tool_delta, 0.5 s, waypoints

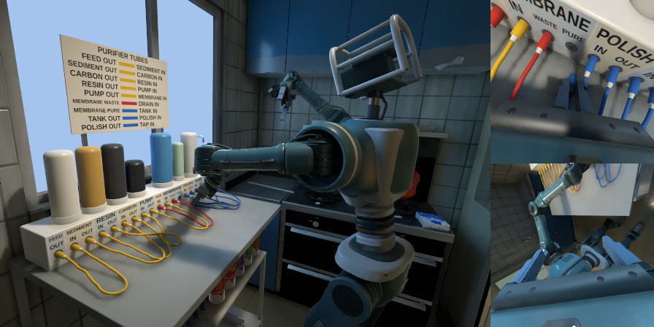R 161 -7 1116, -28 69 -66, 22 72 65, 110. L -212 413 1015, -61 79 12, 19 0 98, 12. Base. Camera 431, 1 22 98, 100 -4 0

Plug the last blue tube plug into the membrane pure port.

R502501500500500500500 L506490478500500500488 B500500500
